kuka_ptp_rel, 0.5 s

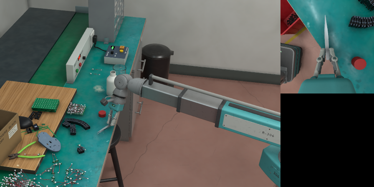R joints 65 150 150 25 -85 101, 464 -685 30, 41 11 -91, 23 -97 -1, 8. Torso joints 457. Camera 1305 529 1156, -53 -65 -55, -79 61 5

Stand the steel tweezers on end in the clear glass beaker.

GRIP(0.5)
SET_torso({t1 50.9})
